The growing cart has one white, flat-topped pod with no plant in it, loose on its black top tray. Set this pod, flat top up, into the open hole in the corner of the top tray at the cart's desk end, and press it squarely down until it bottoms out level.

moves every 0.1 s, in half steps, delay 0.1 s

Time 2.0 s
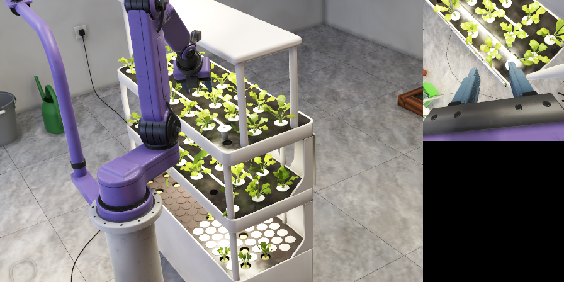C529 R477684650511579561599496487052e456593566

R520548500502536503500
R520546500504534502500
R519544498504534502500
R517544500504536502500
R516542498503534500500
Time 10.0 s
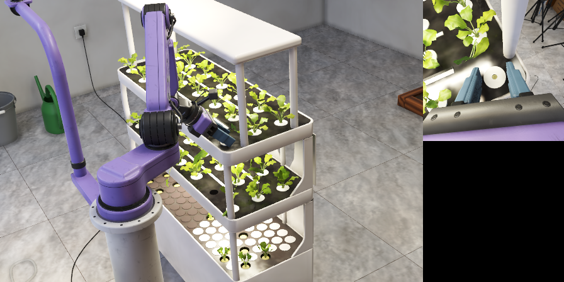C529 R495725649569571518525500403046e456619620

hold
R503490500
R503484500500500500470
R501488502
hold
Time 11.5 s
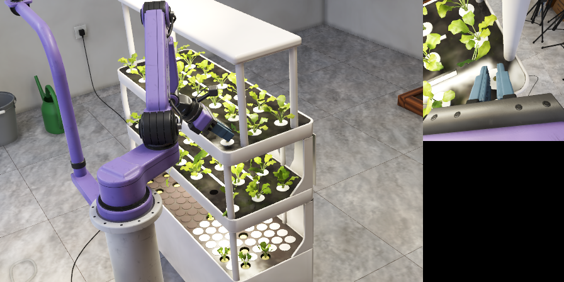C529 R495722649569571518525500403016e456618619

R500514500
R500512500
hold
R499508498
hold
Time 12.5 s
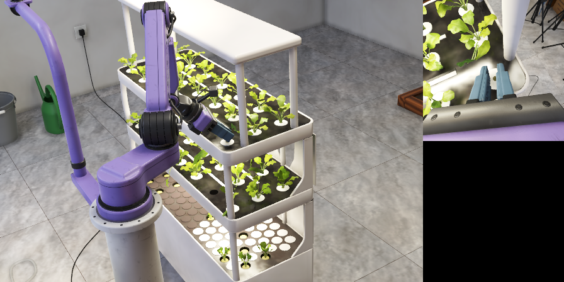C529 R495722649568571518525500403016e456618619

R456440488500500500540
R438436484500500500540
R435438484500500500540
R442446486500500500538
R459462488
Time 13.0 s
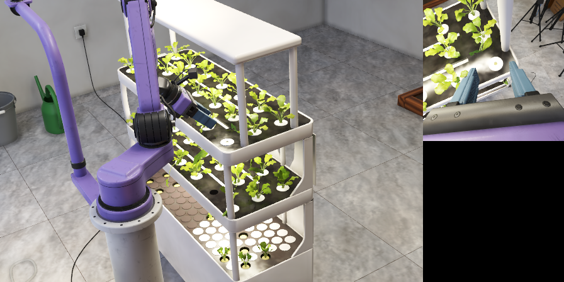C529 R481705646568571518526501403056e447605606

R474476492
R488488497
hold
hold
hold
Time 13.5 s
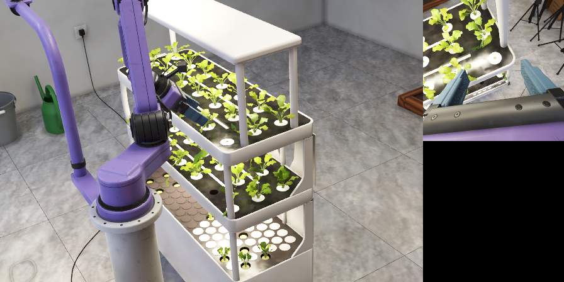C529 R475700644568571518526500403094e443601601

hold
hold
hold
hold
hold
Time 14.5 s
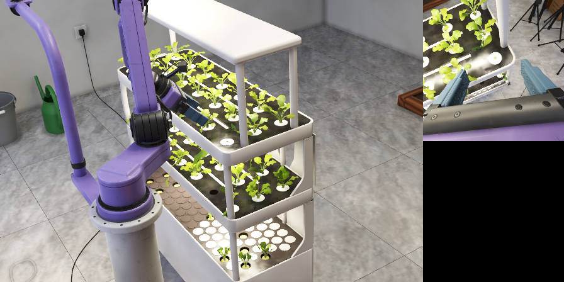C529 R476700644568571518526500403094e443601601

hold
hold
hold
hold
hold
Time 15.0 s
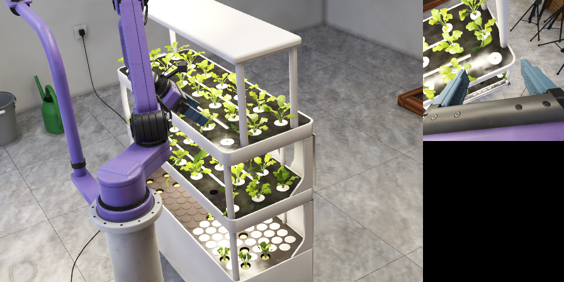C529 R476700644568571518526500403094e443601601

done
